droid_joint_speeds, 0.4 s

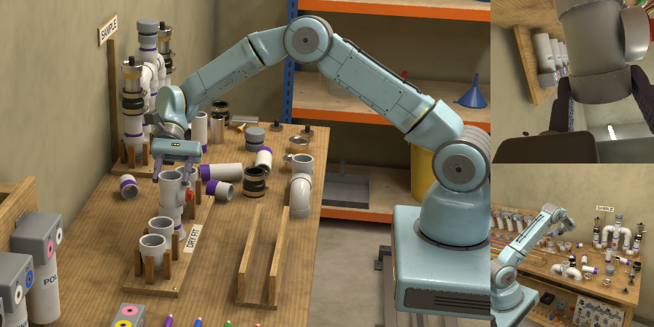R joints 15 54 18 75 28 80 37, 685 104 156, 1 87 -50, -100 1 0, 50. Torso joints 445. Base. Camera 320 1596 903, 11 -90 -42, -99 -14 3

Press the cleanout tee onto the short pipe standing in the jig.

[-0.01, 0.06, 0.00, 0.00, 0.01, -0.05, -0.05, 0.51, 0.000, 0.000, 0.000, 0.000]
